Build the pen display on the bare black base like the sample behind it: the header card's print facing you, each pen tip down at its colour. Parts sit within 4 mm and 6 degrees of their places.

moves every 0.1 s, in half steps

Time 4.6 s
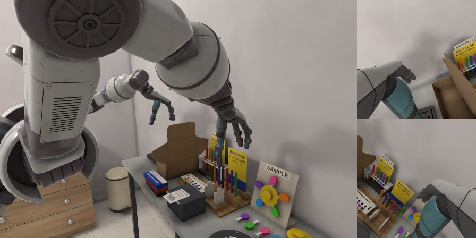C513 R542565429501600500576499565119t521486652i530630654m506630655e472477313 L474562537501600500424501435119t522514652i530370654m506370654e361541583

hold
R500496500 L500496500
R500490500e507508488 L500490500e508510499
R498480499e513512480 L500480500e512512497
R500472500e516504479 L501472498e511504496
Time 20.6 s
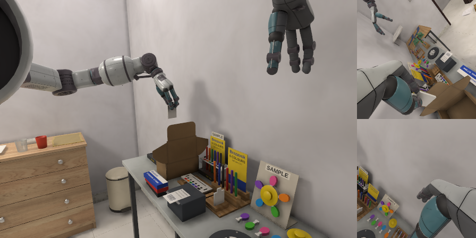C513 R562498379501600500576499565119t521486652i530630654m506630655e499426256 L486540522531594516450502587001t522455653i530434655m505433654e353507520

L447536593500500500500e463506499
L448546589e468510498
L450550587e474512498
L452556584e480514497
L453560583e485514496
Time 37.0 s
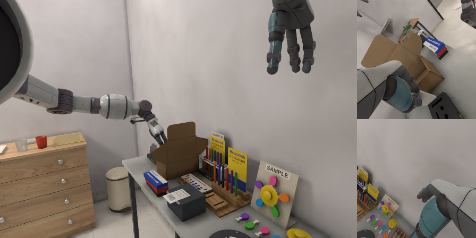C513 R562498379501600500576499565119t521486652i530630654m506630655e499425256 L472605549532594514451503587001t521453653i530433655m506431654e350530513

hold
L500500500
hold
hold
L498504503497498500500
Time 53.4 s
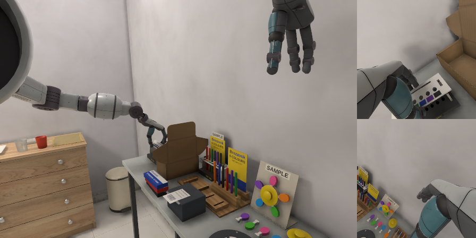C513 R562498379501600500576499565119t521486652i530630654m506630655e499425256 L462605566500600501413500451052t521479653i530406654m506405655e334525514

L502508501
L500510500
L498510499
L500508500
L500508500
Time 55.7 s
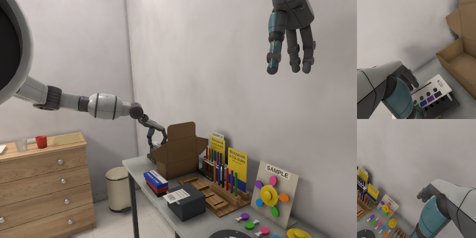C513 R562498379501600500576499565119t521486652i530630654m506630655e499426256 L462605567500600501413500451058t522481653i530403655m506403655e335525514

L501466498t500507500i500493500m500494500
L501480498t500505500i500495500
Lt500502500
hold
hold
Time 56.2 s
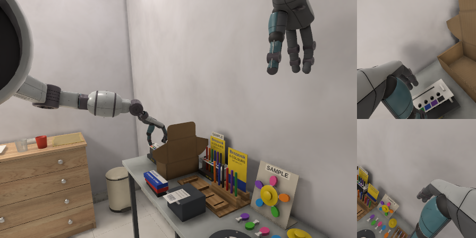C513 R562498379501600500576499565119t521486652i530630654m506630655e499426256 L462602566500600501413500451069t521487653i530397655m506398655e334523515

hold
Lt500503500i499496501m500505498
Lt500511501i496487501m500522487
Lt500520500i494479499m501539467
Lt500521499i493481498m502538453
Lt500515497i495487497m502522456
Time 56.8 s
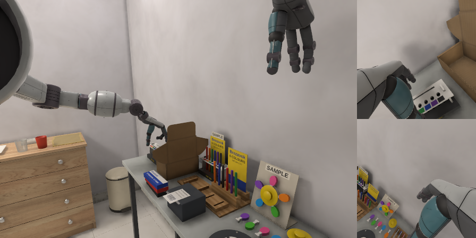C513 R562498379501600500576499565119t521486652i530630654m506630655e499426256 L462602566500600501413500451079t521506653i524376654m507438620e334523515

hold
hold
Lt500501500m500500497
hold
hold
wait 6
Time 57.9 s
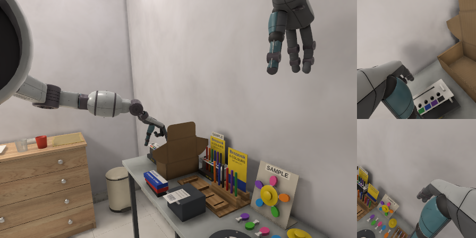C513 R562498379501600500576499565119t521486652i530630654m506630655e499426256 L462602566500600501413500451085t521514652i521370652m509445593e334523515

L507484491t500492501i500509502
L517466478t500489501i500513502
L528446464t500488501i500514501
L535432451t500489500i500511500
L543422445t500489500i500510500e514478508
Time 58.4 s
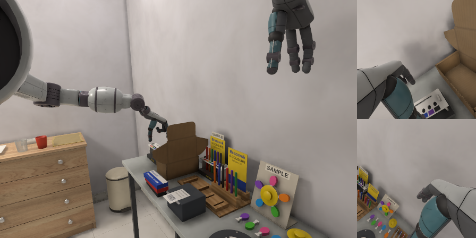C513 R562498379501600500576499565119t521486652i530630654m506630655e499426256 L467591559500600501413500451063t521499653i521387654m509445593e335521516

L544420443t500489500i500510500e518476509
L545420442t500489500i500510500e524480508
L547422440498500499500t500489500i500510500e528484507
L547422440t500489500i500511500e532484507
L545422439t500490500i501511500e538484507
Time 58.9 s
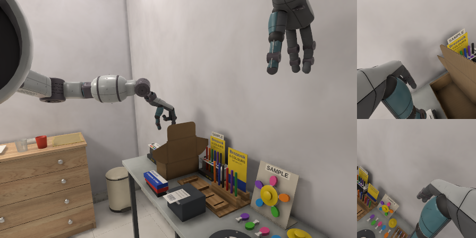C513 R562498379501600500576499565119t521486652i530630654m506630655e499425256 L480569543501600501413501450037t521482653i521404654m509445593e341515518

L549428434t500490500i501511500e546486506
L553430432t500491500i501511500e552484505
L554438428t500491500i500504500
L555448423t500491500i500504500
L558460419t500501500i500502500
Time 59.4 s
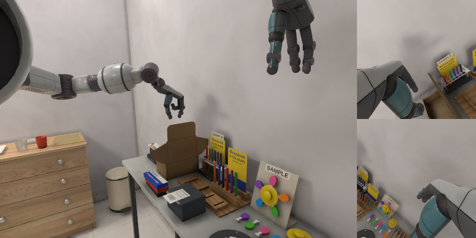C513 R562498379501600500576499565119t521486652i530630654m506630655e499425256 L493552524501600500413501450016t521468653i523416655m509445593e355513519

L561474416t500496499i501509499m500500497e572498493
L562496414500498500500t500499500i500501500m500500499e574504489
L562512414i500501500e572514485
L561532416t501492498i501506498m500500499e572524480
L561542421t500499500i500499500m500500501e568528477
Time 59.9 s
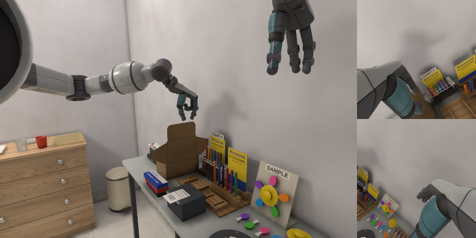C513 R562498379501600500576499565119t521486652i530630654m506630655e499425256 L510552502500600500414501450010t522464653i524422654m509445592e375515515

L559552424t500497500i500502500m500500501e565532472
L557560427t500493499i501506499m500500497e562536470
L556564432500500497500t500502501i500498501m500500501e559536467
L555570436
L551576441i499494501
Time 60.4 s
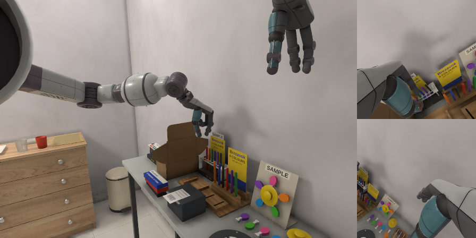C513 R562498379501600500576499565119t521486652i530630654m506630655e499425256 L525568483501600499414501449008t522463653i524422655m509446593e392524507

L547578446
L538584454e538538464
L529586467
L515576484
L504568495
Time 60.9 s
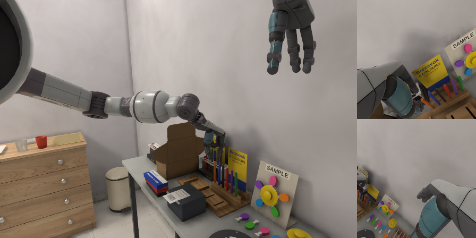C513 R562498379501600500576499565119t521486652i530630654m506630655e499425256 L535590472501600499414500449011t522465653i523420655m509445593e401535498

L499552502
L497540500
L500522500
hold
L500502500
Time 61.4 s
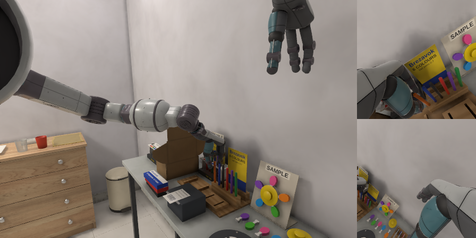C513 R562498379501600500576499565119t521486652i530630654m506630655e499426256 L535599472501600500414501449011t522465653i523420655m509445593e400539496

hold
hold
hold
Lt500495500i500502501
Lt500494500i500504501
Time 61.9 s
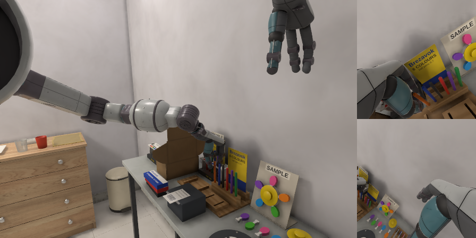C513 R562498379501600500576499565119t521486652i530630654m506630655e499426256 L535599472501600500414501449009t522462654i523421655m509445593e400540496

Lt500494500i501505500
Lt500495500i501507500
Lt500495500i501507500
Lt500495500i501506500
Lt499497500
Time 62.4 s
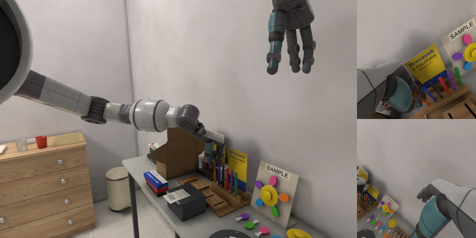C513 R562498379501600500576499565119t521486652i530630654m506630655e499426256 L535599472501600500414501449000t522456654i524429656m509445593e400540496

Lt500494498i501508498m500500499
Lt501488496i502514495m500501496
Lt502483494i503518493
L500490500m500500496e504488505
L500470500i502516494m500500496
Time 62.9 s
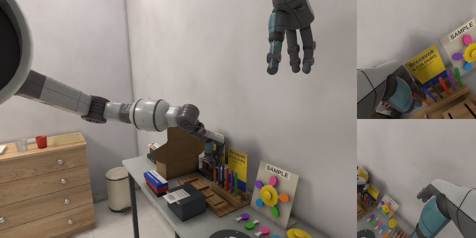C513 R562498379501600500576499565119t521486652i530630654m506630655e499426256 L535597472502600500414501449000t522455653i525431655m509446588e401539496

L500450500m500500496
L500440500m500500496
L499432502
L496424505m500500496e504462518
L491414511e500454523
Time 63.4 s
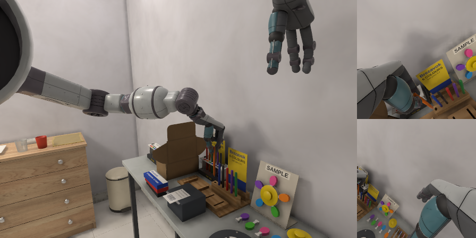C513 R562498379501600500576499565119t521486652i530630654m506630655e499426256 L534579473502600500414501449000t521455653i524431655m509446582e401532500

L485404519m500500497e493452525
L476400527m500499497e483454528
L469402537e475454532
L464408540e468454531
L462412546e464454530
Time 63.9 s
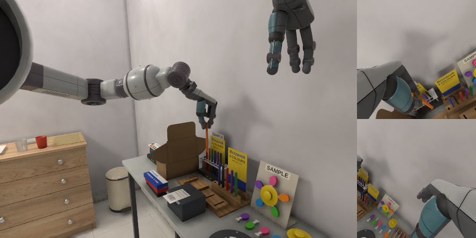C513 R562498379501600500576499565119t521486652i530630654m506630655e499426256 L526554481502600500414502450000t521455653i524431655m509445579e395520507

L458414551
L454418553
L453420554
L452422559
L449430562e448460525
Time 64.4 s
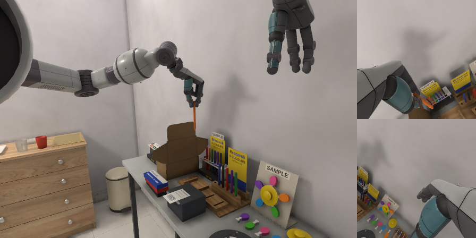C513 R562498379501600500576499565119t521486652i530630654m506630655e499426256 L514532496502600500414502450000t521455653i524431655m509445579e383509515

L444436565e443462524
L439446572500500500500e436472521
L437462578e430480519
L434480581e425488515
L435500584500500500500e423496511
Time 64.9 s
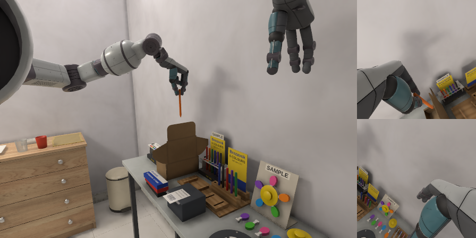C513 R562498379501600500576499565119t521486652i530630654m506630655e499426256 L497522516502600500413502450000t521455653i524431655m509445579e365502520

L435518584
L436530582
L437540578
L438546576
L441550576e431508497
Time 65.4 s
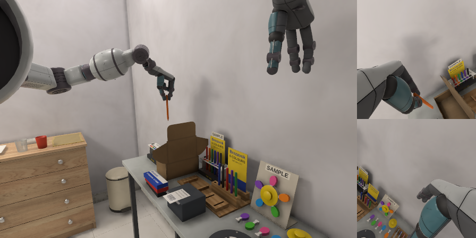C513 R562498379501600500576499565119t521486652i530630654m506630655e499426256 L480531538502600500413502450000t521455653i524431655m509445579e345505520

L442554574501500498500e435504495
L443558573
L445558571
L445562571
L445562571t503484494m500499500
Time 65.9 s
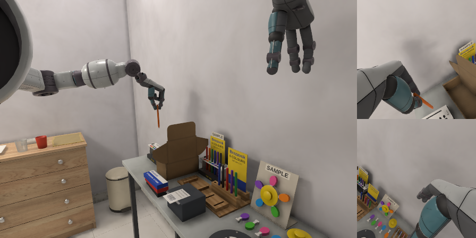C513 R562498379501600500576499565119t521486652i530630654m506630655e499426256 L465547557503600501413503450000t521455653i524431655m509445579e330507519

L447560568
L450556565
L458548554e475502496
L470534538
L484520521
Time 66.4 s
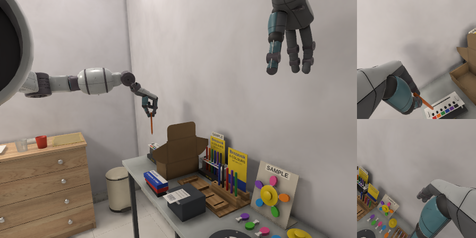C513 R562498379501600500576499565119t521486652i530630654m506630655e499426256 L454560571503600501413503450000t522455653i524431655m509444579e323509517

L494506508
hold
hold
hold
L504518505
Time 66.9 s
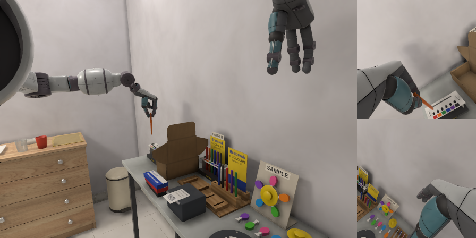C513 R562498379501600500576499565119t521486652i530630654m506630655e499426256 L454560572503600501413503450000t522455653i524431655m509444579e322509517

L508538509501500498500
L509560507
L508568506502502497500
L506564502
L502548501
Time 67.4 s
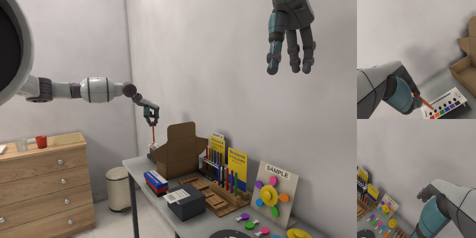C513 R562498379501600500576499565119t521486652i530630654m506630655e499426256 L456576573504600502413505451000t522455653i524431655m509444579e325515516

L500534500
L498528499
L501532498
L500538500e507506498
L502550501
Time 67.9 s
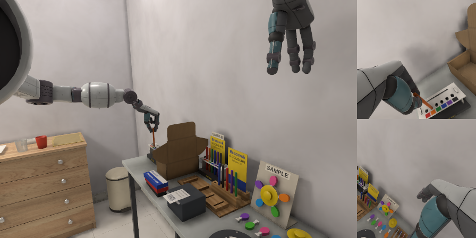C513 R562498379501600500576499565119t521486652i530630654m506630655e499426256 L456585573504600502413505451000t522455653i524431655m509444579e326518515

L500556503
L500560497
L500542500
L501528498
L498528499
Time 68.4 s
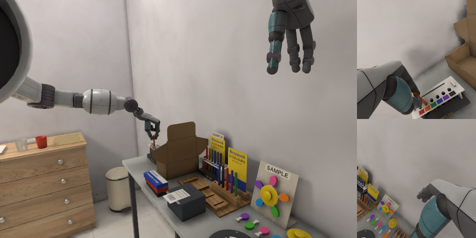C513 R562498379501600500576499565119t521486652i530630654m506630655e499425256 L456597573504600502413505451000t522455653i524431655m509444579e328522514

L498518499
hold
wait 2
L499502502t503488497i502512496
L500500503t501496499i501504499
Lt500501500i500499500
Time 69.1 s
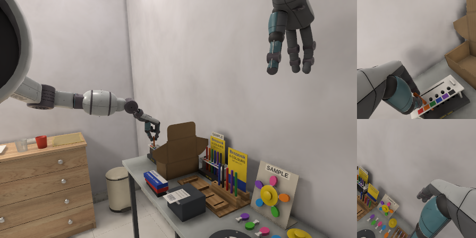C513 R562498379501600500576499565119t521486652i530630654m506630655e499425256 L456598573505600502413505451000t522455653i524430656m509444579e328523514

L500496500
L500482500t500501500
L500464500i500499500
L501444498t500502500i499497500
L503434492t500507499i499492499m500501503
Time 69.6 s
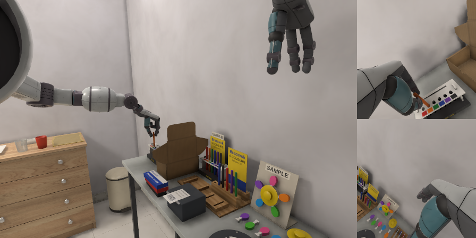C513 R562498379501600500576499565119t521486652i530630654m506630655e499425256 L456589573505600502413505451002t522458653i524427655m509444579e327521514

L517424478t500509500i499491499m500501504e497470510
L532418459t500506500i499494499m500501509
L543422445t500502500i500498500m500500506
L550430435m500500503
L554436428m500500503
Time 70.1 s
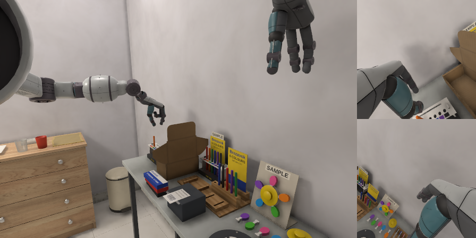C513 R562498379501600500576499565119t521486652i530630654m506630655e499426256 L466569560505600502413505451012t522464653i523419655m509445587e328515516

L555442426
L558446426m500500503e542492508
L560452423499500502500m500500503e549492508
L561454421e556496506
L563460420499500502500m500500502e560502504
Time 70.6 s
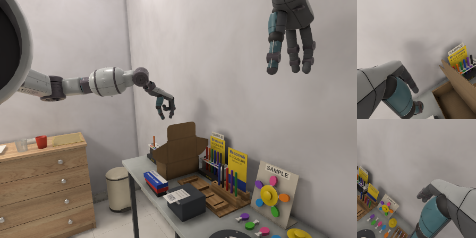C513 R562498379501600500576499565119t521486652i530630654m506630655e499425256 L482556539504600502413505450011t522465653i523419655m509446592e340514518

L563464420e564502502
L562472417499500502500e568504500
L564476415e572504498
L566484415499500502500e576506493
L566494415e579510490
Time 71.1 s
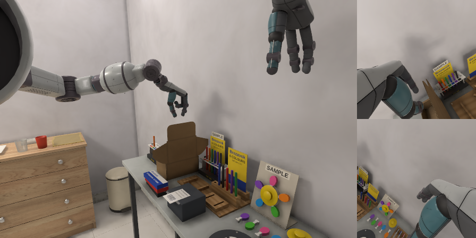C513 R562498379501600500576499565119t521486652i530630654m506630655e499426256 L499549516503600501413503450011t522465653i523420655m509446593e359515518

L566500415e579512486
L565514414499500502500e580516481
L565518416e580516479
L564528418e577520473
L563540420500500500500e575526469
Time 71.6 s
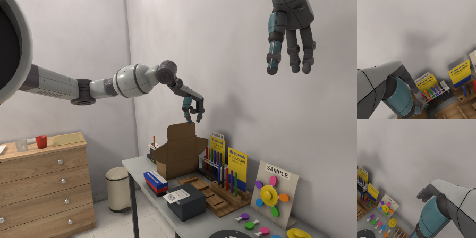C513 R562498379501600500576499565119t521486652i530630654m506630655e499425256 L516554494502600500413502450011t522465653i523420655m509446593e380519513

L561546426e571528467
L557556427499500502500e565532465
L555562429e562534462
L554566433e558534459
L548574438e550538458
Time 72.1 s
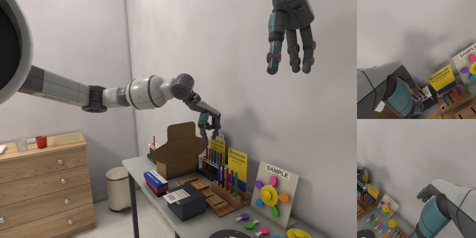C513 R562498379501600500576499565119t521486652i530630654m506630655e499425256 L532570475501600499414500450011t522465653i523420655m509446593e398528503

L543578445e543540458
L536586454e532540462
L526584467e521538466
L512578484e508536476
L502566497e498530483
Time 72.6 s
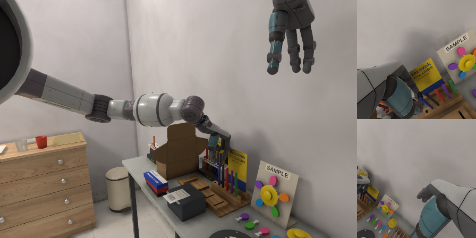C513 R562498379501600500576499565119t521486652i530630654m506630655e499425256 L539591466501600500414500450011t522465653i523420655m509446593e406538493

L498554499e496524489
L499538502
L497524500
L499508502
hold
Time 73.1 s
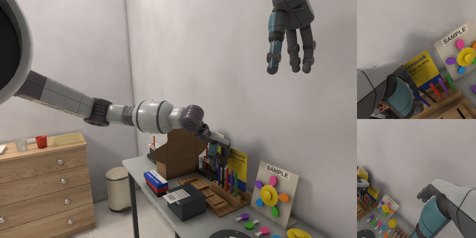C513 R562498379501600500576499565119t521486652i530630654m506630655e499426256 L539599466501600500414501450011t522465653i523420655m509446593e405541492

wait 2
Lt500497500i500504500
hold
Li500504500
Lt500497500i501504500
Li501504500
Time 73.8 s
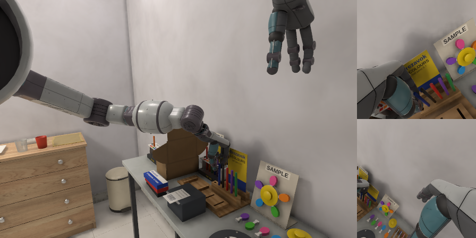C513 R562498379501600500576499565119t521486652i530630654m506630655e499426256 L539599466501600500414501450006t522461653i524425655m509446593e405542492

Lt500497500i501504500
Lt500497500i500504500
Li500504500
Lt499497500i500504500
Lt500501500i499500500
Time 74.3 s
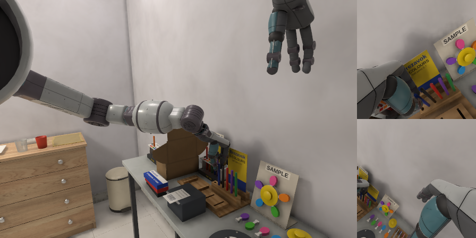C513 R562498379501600500576499565119t521486652i530630654m506630655e499426256 L539599466501600500414501450000t522458653i524430655m509446593e405541492

Lt500496499i501505498m500500499
Lt501490497i502510496m500501496
Lt501486496i502513495
L500496500m500500496
L500480500t502487496i502512496m500500496
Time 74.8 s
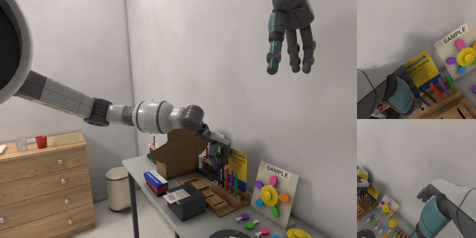C513 R562498379501600500576499565119t521486652i530630654m506630655e499426256 L539598466501600500414501450000t521456652i525432654m509446588e405541492

L500460500m500500496
L501444498t502492498i501508498m500500496
L500434500t502495499i501505499m500500496e507468513
L496422505i501505498m500500496e506462518
L493412509t501494498i501506497m500500497e501458521
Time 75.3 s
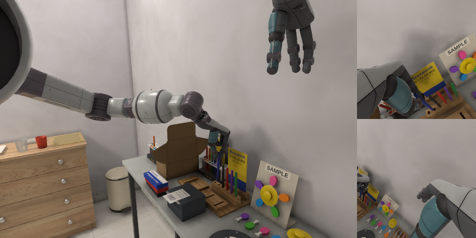C513 R562498379501600500576499565119t521486652i530630654m506630655e499425256 L539583466502600500414501450000t522457653i525431655m509446582e406535495

L481410521i501505498m500499497e492458527
L471402533e480454535
L463402545t501493498i501507498m500498499e470454538
L456410550t501492498i501510497e463456537
L454412556t502490497i502511496e459456536
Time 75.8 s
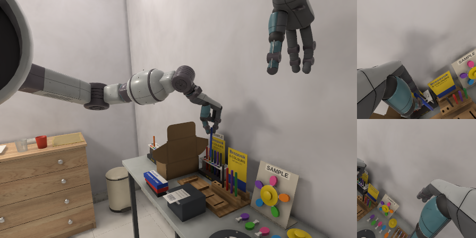C513 R562498379501600500576499565119t521486652i530630654m506630655e499426256 L530558475502600500414502450000t522456652i525431654m509444579e399523504

L453416557t502489497i502512496e455458536
L452418559t502487496i502513495e453460534
L450422560t502486496i502514495e451460533
L448422563e449460529
L445424564e446462527
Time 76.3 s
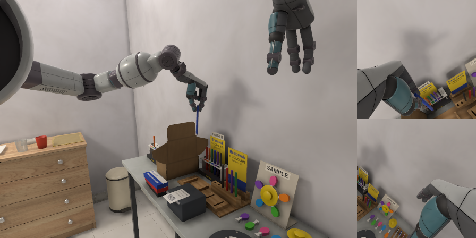C513 R562498379501600500576499565119t521486652i530630654m506630655e499426256 L517536491502600500413502450000t522456652i525432654m509444579e386513513

L443430567500500500500t502488497i502512496e442464526
L440442570t502493498i501507498m500500499e439470523
L437454578t502495498i501505498e433476521
L435468584t502495499i501506498e425482518
L431496586500500500500e419494516
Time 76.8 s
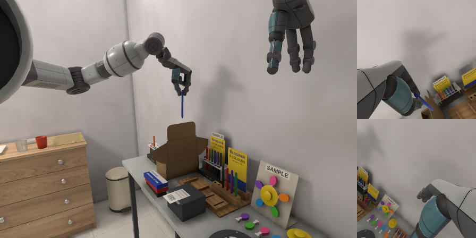C513 R562498379501600500576499565119t521486652i530630654m506630655e499426256 L500522511502600500413502450000t522456653i525431655m509444578e368505519

L431512586e416502510
L433532582e418508504
L436542579t501493498i501507498e420510501
L438556576t501494498i501506498e424514499
L439560574
